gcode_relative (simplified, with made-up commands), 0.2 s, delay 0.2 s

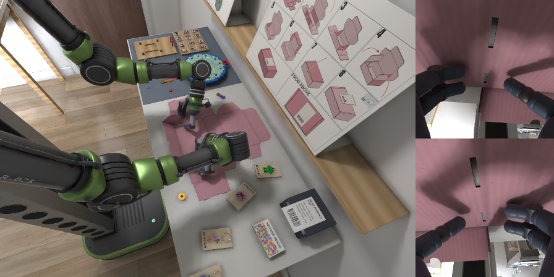R 435 -100 10, -46 0 -89, 0 -100 0, 47, tips 0 -32 129, 12 32 130, -12 31 131. L 433 108 11, -45 0 -89, 0 -100 0, 47, tips 0 32 130, 12 -32 131, -12 -31 131. Base. Camera 346 -415 723, 20 49 -85, 95 -32 3

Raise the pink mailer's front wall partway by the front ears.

T1 G91 G1 X11.1 Y-11.6 Z9.9 A2.3 B-3.5 C-1.1 S46.3
T2 G91 G1 X11.0 Y10.7 Z9.8 A-2.2 B-3.6 C1.1 S46.6
